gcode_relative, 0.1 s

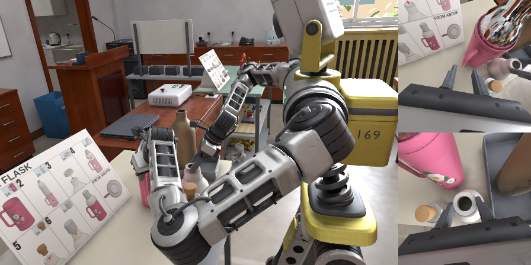R 410 -160 897, 56 10 -82, 17 -99 -1, 50. L 494 37 970, 44 -42 -79, -70 -72 -1, 34. Base. Camera 126 748 1441, 25 -88 -40, -97 -25 -6

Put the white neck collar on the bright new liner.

T1 G91 G1 X0.0 Y0.0 Z0.0 A0.0 B0.0 C0.0 S40.4
T2 G91 G1 X1.6 Y0.0 Z-5.2
